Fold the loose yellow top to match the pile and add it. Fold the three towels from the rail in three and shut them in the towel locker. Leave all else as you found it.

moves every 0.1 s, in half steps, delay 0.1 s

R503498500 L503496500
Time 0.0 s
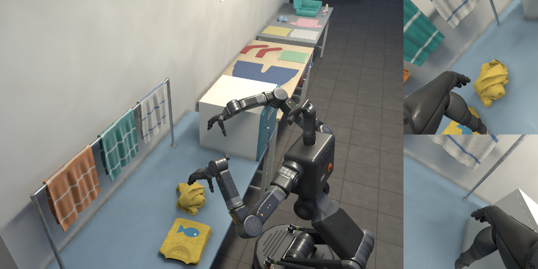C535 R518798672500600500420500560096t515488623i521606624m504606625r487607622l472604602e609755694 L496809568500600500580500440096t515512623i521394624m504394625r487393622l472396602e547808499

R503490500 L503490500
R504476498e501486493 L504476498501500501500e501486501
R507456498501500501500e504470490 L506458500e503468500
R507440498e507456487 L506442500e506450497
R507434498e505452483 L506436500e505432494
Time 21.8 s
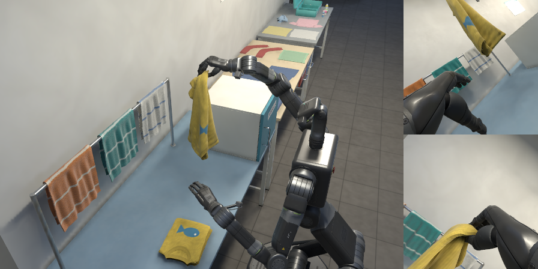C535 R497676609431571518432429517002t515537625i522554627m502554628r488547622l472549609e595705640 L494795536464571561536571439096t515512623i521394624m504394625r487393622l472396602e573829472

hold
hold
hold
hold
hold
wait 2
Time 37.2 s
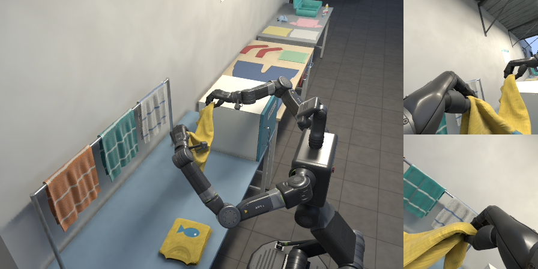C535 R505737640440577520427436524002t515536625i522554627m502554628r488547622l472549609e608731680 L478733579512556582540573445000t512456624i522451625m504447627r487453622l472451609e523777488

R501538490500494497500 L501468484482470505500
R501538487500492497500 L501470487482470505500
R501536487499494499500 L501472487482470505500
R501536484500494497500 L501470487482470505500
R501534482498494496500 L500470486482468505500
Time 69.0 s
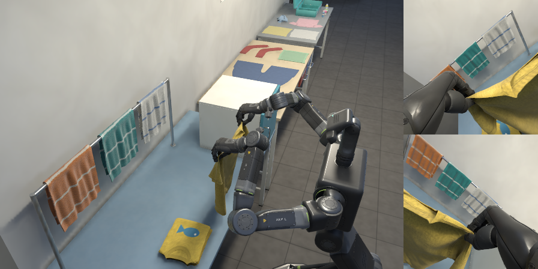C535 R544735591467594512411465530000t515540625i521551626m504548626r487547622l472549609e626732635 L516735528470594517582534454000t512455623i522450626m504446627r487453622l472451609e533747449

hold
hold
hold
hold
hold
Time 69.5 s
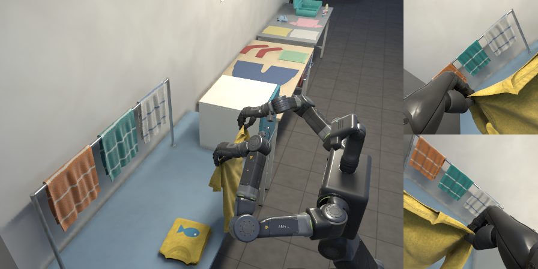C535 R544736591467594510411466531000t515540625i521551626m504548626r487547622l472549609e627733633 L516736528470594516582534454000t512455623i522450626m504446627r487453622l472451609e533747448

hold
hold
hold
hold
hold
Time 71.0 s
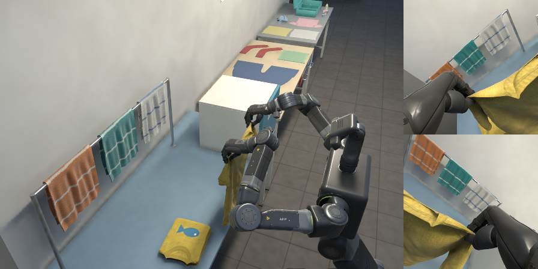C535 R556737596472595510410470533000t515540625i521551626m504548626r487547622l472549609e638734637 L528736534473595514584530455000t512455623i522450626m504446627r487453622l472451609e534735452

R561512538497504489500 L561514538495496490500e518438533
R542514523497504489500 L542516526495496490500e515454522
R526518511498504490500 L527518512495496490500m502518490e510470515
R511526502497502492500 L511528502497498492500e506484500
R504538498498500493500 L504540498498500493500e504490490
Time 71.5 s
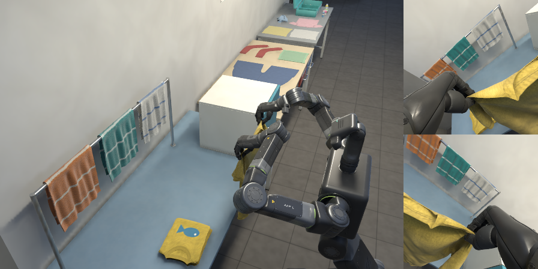C535 R570741605480598508410479537000t515540624i521551626m504548626r487547622l472549609e651738641 L542741543481598509588521457000t512455623i522450626m503446627r487453622l472451609e538721459

R501556499498500493500 L501556496497500494500
R503568497498500493500 L503568497497500494500
R503582497497500494500 L501582499497500494500
R500588497497500494500 L500590497498500493500
R500594497497500494500 L500594497497500494500e486546498
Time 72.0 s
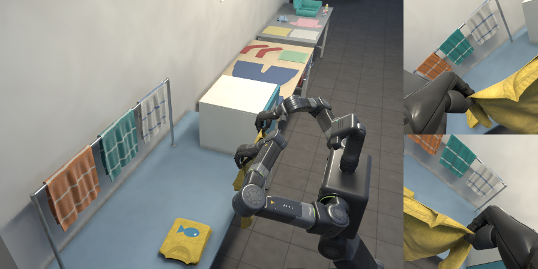C535 R570755605485599506409484537000t515540624i521551626m504548626r487547622l472549609e654743642 L542755543485599507588516456000t512455623i522450626m502446627r487453622l472451609e537725458

R500596497498500493500 L501596496497500494500e487548499
R501592496 L501592496498500496500e490544499
R501588496498500496500 L501588496498500496500
R501578496497500494500 L500578497498500496500
R499568499 L499568499498500496500
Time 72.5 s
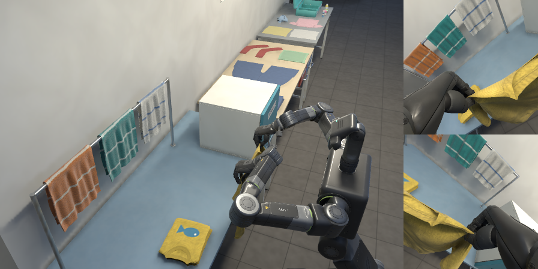C535 R570780605490599504408489537000t515540624i521551626m504548626r487547622l472549609e658752642 L542780542490599504589511456000t512455623i522450626m502446627r487453622l472451609e533739458

R489558503 L490558502
R479552508 L479552505
R465546514 L464546512
R455542518501500501500 L452544518
R445540520e467512497 L447542521501500501500
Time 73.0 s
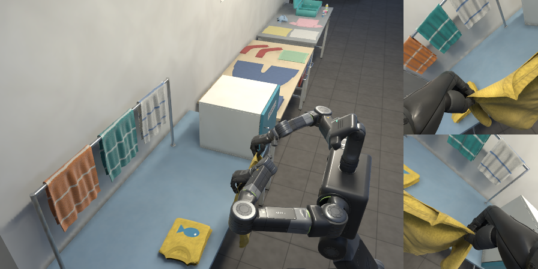C535 R567792607491600503408491538000t515540624i521551626m504548626r487547622l472549609e657756642 L538792544492600504589509456000t512455623i522450626m502446627r487453622l472451609e532746458

R444538522 L446538523
R446534523501500501500 L447534521
R450530521502500504500 L448532520502500504500
R451528520 L451528520
R451526520502500504500 L451526520
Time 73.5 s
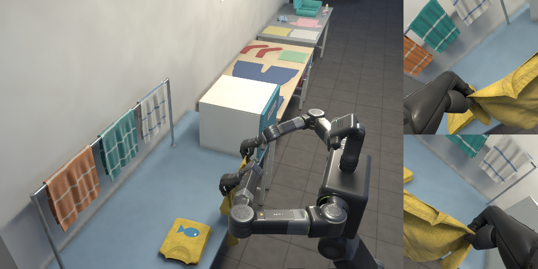C535 R553802613491599504408490537000t515540624i521551626m504548626r487547622l472549609e650760641 L525802550491599504589510456000t512455623i522450626m502446627r487453622l472451609e532752459

R448526520 L450526521503500503500
R448524520503500503500 L447524521
R450520521 L448522520
R454514520502502504500 L454516517
R464510515 L465510514502500504500
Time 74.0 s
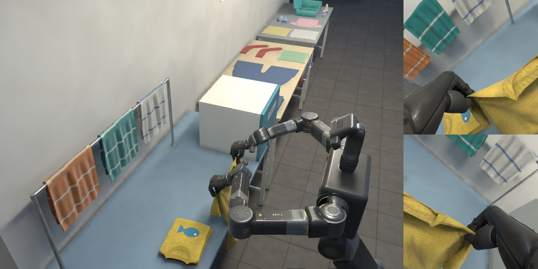C535 R541809618489599505408488537000t515540624i521551626m504548626r487547622l472549609e642763639 L513809556489599505589512456000t512455623i522450626m502446627r487453622l472451609e532757463

R475506509 L475506509
R487502505 L486502503
hold
R500498497
hold
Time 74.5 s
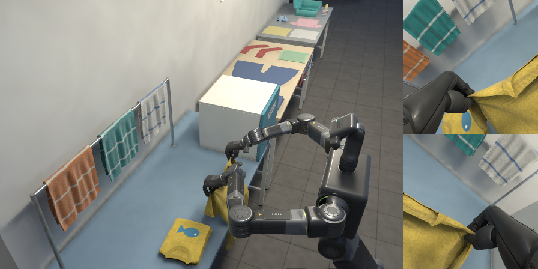C535 R535811621487599505408486538000t515540624i521551626m504548626r487547622l472549609e638765638 L507811558487599506589514456000t512455623i522450626m502446627r487453622l472451609e533758465

L501498499
hold
hold
R500496497
hold
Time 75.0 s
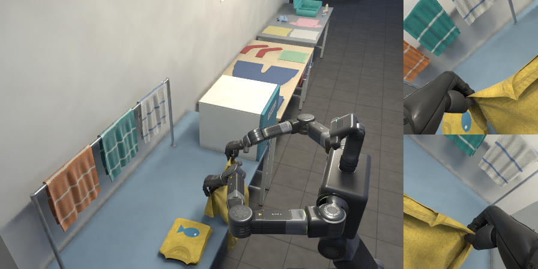C535 R535811621487599505408486538000t515540624i521551626m504548626r487547622l472549609e638765638 L507811558487599506589514456000t512455623i522450626m502446627r487453622l472451609e533758465

hold
hold
hold
hold
hold
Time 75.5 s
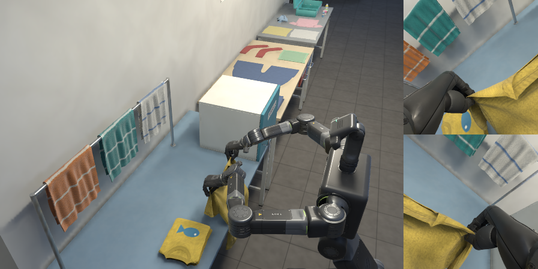C535 R535811621487599505408486538000t515540624i521551626m504548626r487547622l472549609e638765638 L507811558487599506589514456000t512455623i522450626m502446627r487453622l472451609e533758465

hold
hold
hold
hold
hold
hold
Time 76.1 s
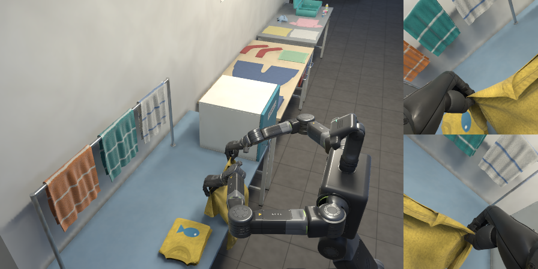C535 R535811621487599505408486538000t515540624i521551626m504548626r487547622l472549609e638765638 L507811558487599506589514456000t512455623i522450626m502446627r487453622l472451609e533758465

hold
R501496496e496480502
Re496460504
Re493444504
Re494444503
Re492444500
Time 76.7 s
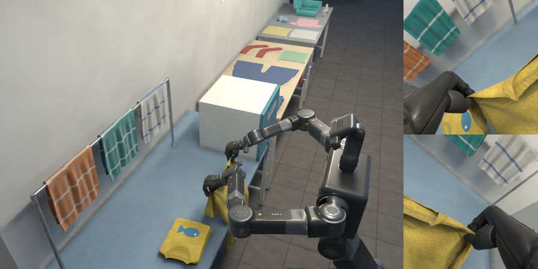C535 R535811621487599505408486538000t515540624i521551626m504548626r487547622l472549609e637759639 L507811558487599506589514456000t512455623i522450626m502446627r487453622l472451609e533759465

Re487446496
Re486444495
Re487444493 Le500496500
Re487444491
Re483442486
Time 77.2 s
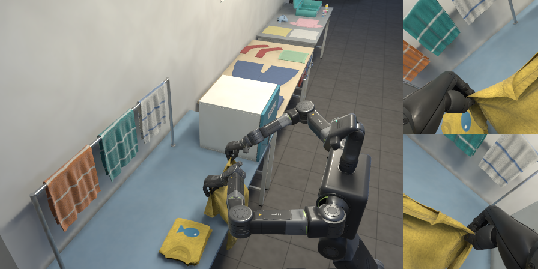C535 R535811621487599505408486538000t515540624i521551626m504548626r487547622l472549609e635746638 L507811558487599506589514456000t512455623i522450626m502446627r487453622l472451609e533759465

Re480444484
Re480442481
Re481454482
hold
R501498499
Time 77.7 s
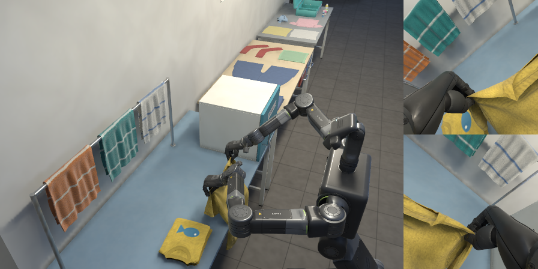C535 R535810621487599505408486538000t515540624i521551626m504548626r487547622l472549609e630731634 L507811558487599506589514456000t512455623i522450626m502446627r487453622l472451609e533758465

hold
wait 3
B502500500
B509500500
B520500500
B531500500
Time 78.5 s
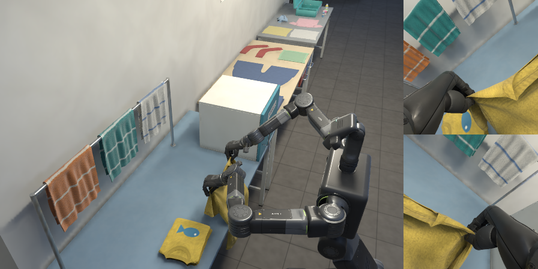C535 R534810621487599505409486538000t515540624i521551626m504548626r487547622l472549609e629732635 L506810559487599506589514456000t512455623i522450626m502446627r487453622l472451609e532758465

B540500499
B548500499
B554500499
B557500500
B556500500
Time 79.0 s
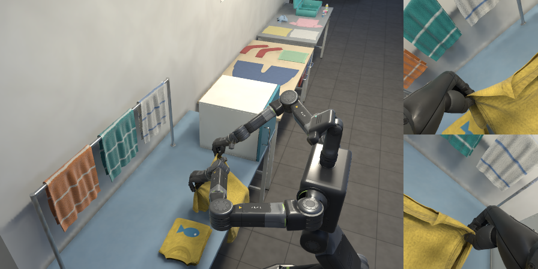C535 R514810630487599505409486538000t515540624i521551626m504548626r487547622l472549609e610732643 L486811568487599506588514456000t512455623i522450626m502446627r487453622l472451609e512758475

B554500500
B549500499
B544500499
B534500499
B524500500
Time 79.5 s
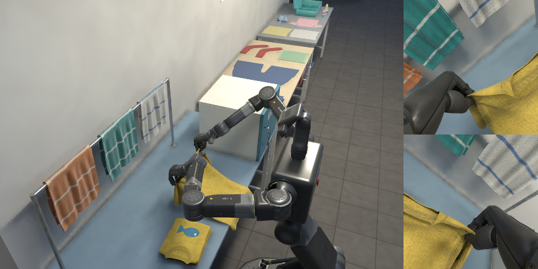C535 R489811642487599505409486538000t515540624i521551626m504548626r487547622l472549609e586731655 L461811580487599506588514455000t512455623i522450626m502446627r487453622l472451609e487758486

B514500500
hold
hold
hold
hold
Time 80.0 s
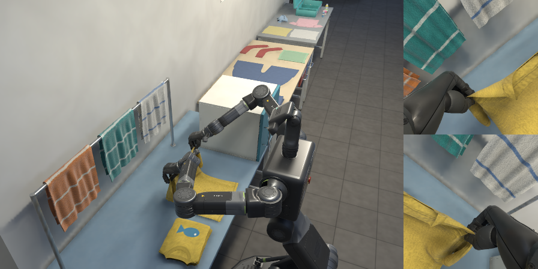C535 R484810644487599505409486538000t515540624i521551626m504548626r487547622l472549609e580731658 L456810582487599506588514455000t512455623i522450626m502446627r487453622l472451609e481758489

hold
hold
hold
hold
hold
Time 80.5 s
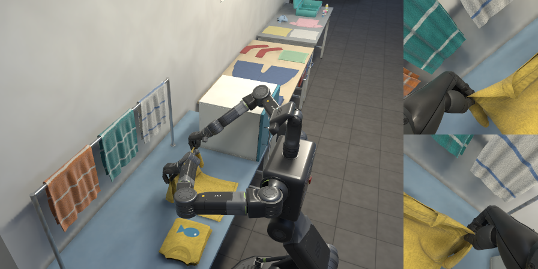C535 R483811645487599505409486538000t515540624i521551626m504548626r487547622l472549609e579732658 L455811583487599506588514455000t512455623i522450626m502446627r487453622l472451609e481758489

hold
hold
hold
hold
hold
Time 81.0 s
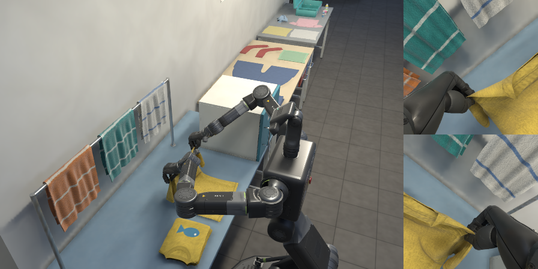C535 R483810645487599505409486538000t515540624i521551626m504548626r487547622l472549609e579732658 L455811583487599506588514455000t512455623i522450626m502446627r487453622l472451609e481758489

hold
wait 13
R500504497e503522506 L501504499e501530499
R500520497e510560515 L501518499e507586498
R501540499e515596522 L501540499e513634501
R501552499e515612522 L500554497e519652504
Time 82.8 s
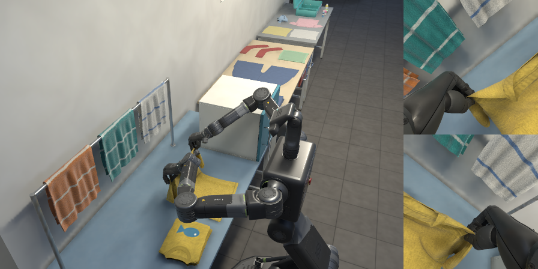C535 R483813644487599505409486538000t515540624i521551626m504548626r487547622l472549609e580736659 L455813583487599506588514455000t512455623i522450626m502446627r487453622l472451609e481764489

R501554499e513614518 L501558499500500500500e522646509
R501548499500500500500e510606515 L500550497e522632512
R501536499e512598514 L501536496e522620518
R503522497e510588510 L501522496e522608523
R504502498500500500500 L500498500500500500500e499496499
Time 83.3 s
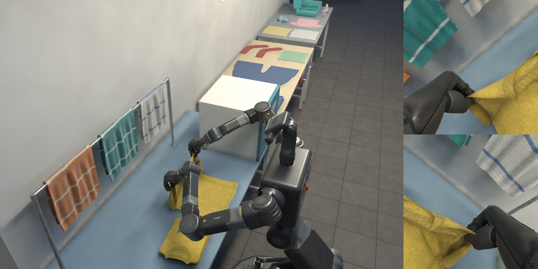C535 R483823644487599505409486538000t515540624i521551626m504548626r487547622l472549609e583760663 L455823582487599506588514455000t512455623i522450626m502446627r487453622l472451609e486797491

hold
R500496503500500500500 L499522499
hold
hold
hold
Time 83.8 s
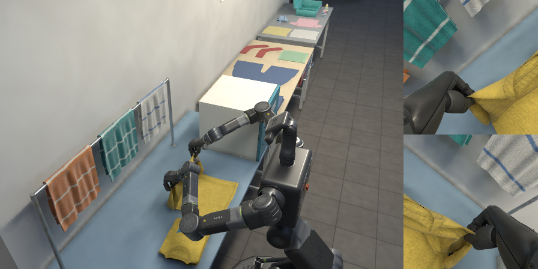C535 R483823645487599505409486538000t515540624i521551626m504548626r487547622l472549609e583760663 L455824583488599506588513455000t512455623i522450626m502446627r487453622l472451609e486797491

hold
hold
hold
Re494488497
Re493472496
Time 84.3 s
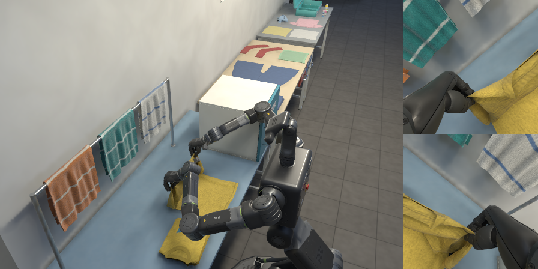C535 R483823645487599505409486538000t515540624i521551626m504548626r487547622l472549609e583760663 L455824583488599506588513455000t512455623i522450626m502446627r487453622l472451609e486797491

Re486456492
Re484450491
Re481446485
Re478446482
Re480446481
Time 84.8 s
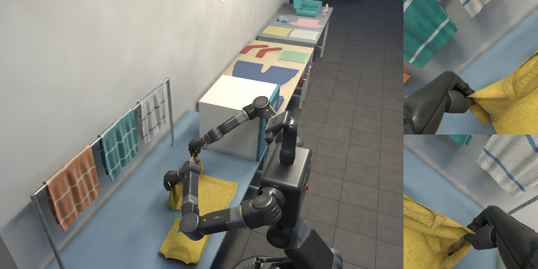C535 R483823645487599505409486538000t515540624i521551626m504548626r487547622l472549609e580748660 L455824583488599506588513455000t512455623i522450626m502446627r487453622l472451609e486797491

Re478442477
Re477448475
hold
hold
hold
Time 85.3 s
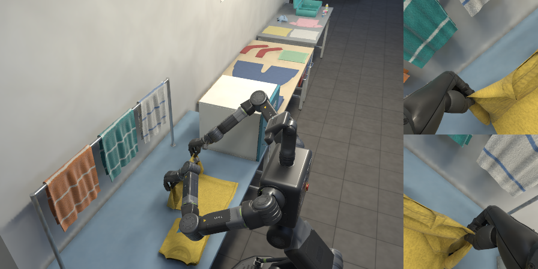C535 R483823645487599505409486538000t515540624i521551626m504548626r487547622l472549609e576739657 L455824583488599506588513455000t512455623i522450626m502446627r487453622l472451609e486797491

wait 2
R494504500 L494502500
R489510503501498499500 L487508502500502500500
R479518508500496497500e483524501 L478516506499504499500
R473522511498494496500e483536503 L471520511498504496500
R468528514498494496500e479542502 L466524512498504496500
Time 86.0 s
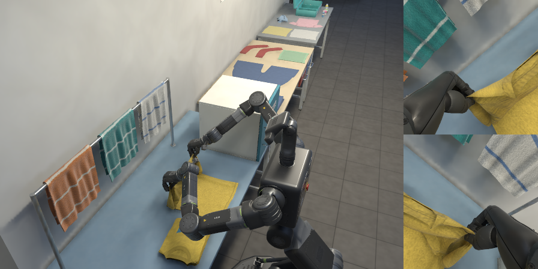C535 R481825646488599505408487537000t515540624i521551626m504548626r487547622l472549609e574740656 L453826583488599506588513454000t512455623i522450626m502446627r487453622l472451609e486797491

R467532515500494497500e477546501 L464528512498506496500
R465530514500492497500e474542498 L464528512499506499500
R468532514498492496500e473542494 L465528511499506499500
R468530514498492496500e474540492 L468528514500506497500
R469530512498494496500e474546492 L468528511498506496500
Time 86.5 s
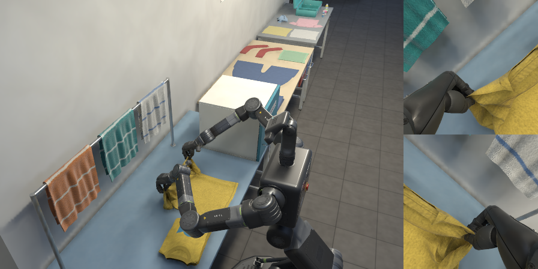C535 R472834650492600503405491531000t515540624i521551626m504548626r487547622l472549609e568753656 L444834587492600504586509449000t512455623i522450626m502446627r487453622l472451609e487797496

R472530512500496497500e476544491 L471528511
R475532509499496499500e477540489 L475530509499504499500
R476530508499498499500 L476528508499502499500
R478530509 L476530508
R478530509501500499500 L478530509
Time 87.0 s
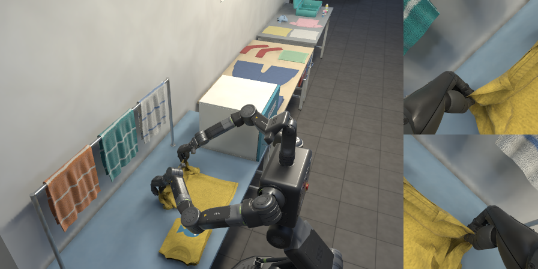C535 R466841653494600502404494528000t515540624i521551626m504548626r487547622l472549609e563760654 L437840590494600503584507447000t512455623i522450626m502446627r487453622l472451609e488797500

R478528509 L478528509501500499500
R479528508 L479528508
R480528506499500499500 L480528506499500499500
R483528506 L482528505
R483526506 L483528506
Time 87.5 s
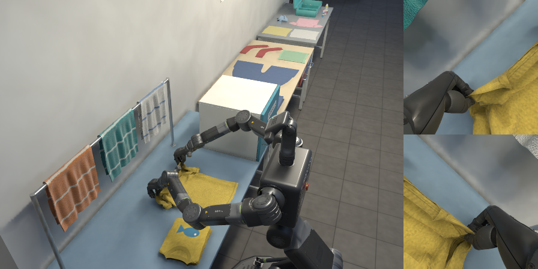C535 R461849656495600501404495528000t515540624i521551626m504548626r487547622l472549609e557766649 L432848592496600503584505446000t512455623i522450626m502446627r487453622l472451609e490797506

R486524506501500499500 L485526505500500500500
R487522505 L489524506
R490516502 L492516503499498499500
R494512500 L496510502
L499504499500500500500
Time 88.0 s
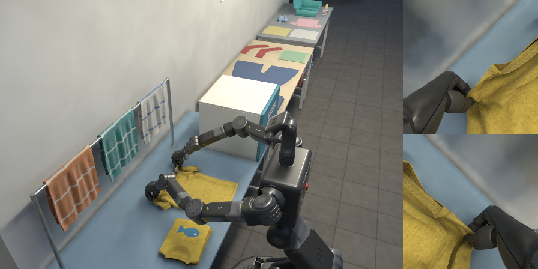C535 R457855657497600501404496528000t515540624i521551626m504548626r487547622l472549609e553773645 L428855594497600502584504447000t512455623i522450626m502446627r487453622l472451609e492797513

hold
hold
L501498496
hold
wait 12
R499498499 L499496499501500501500
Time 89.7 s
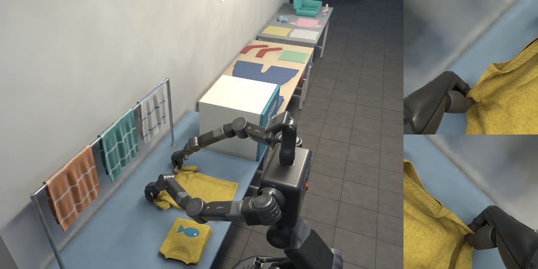C535 R456856657496600501404496528000t515540624i521551626m504548626r487547622l472549609e552774645 L428856594497600502584504447000t512455623i522450626m502446627r487453622l472451609e492797514

R496498502500500503500 L494496500503500503500
R492496503502500507500 L490498502503500506500
R489496503503500508500 L487498502504500507500
R487496505505500510500 L486498503506500508500
R487496505503500511500 L487498502506500508500
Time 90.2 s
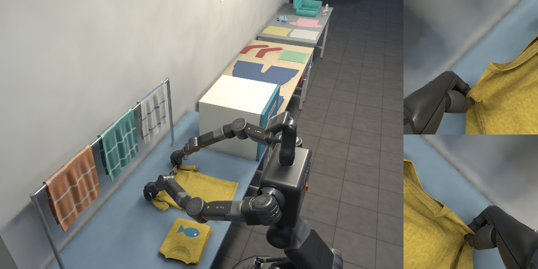C535 R454856659492600502404492528000t515540624i521551626m504548626r487547622l472549609e552775644 L425856595493600504584508447000t512455623i522450626m502446627r487453622l472451609e493797515

R490496505 L489498500504500507500
R493498502502500507500 L492496500503500506500
R496496499
L499496499
L500498497501500501500
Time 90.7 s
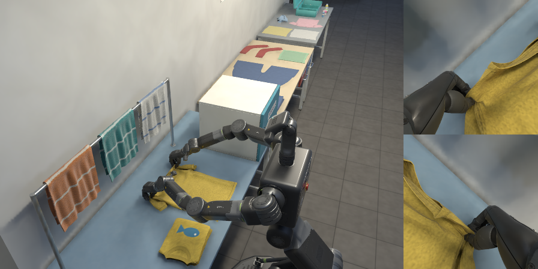C535 R451856660487599504405486528000t515540624i521551626m504548626r487547622l472549609e551776643 L423856596489599507584513447000t512455623i522450626m502446627r487453622l472451609e493797515

hold
L503498497
hold
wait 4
R504498498
hold
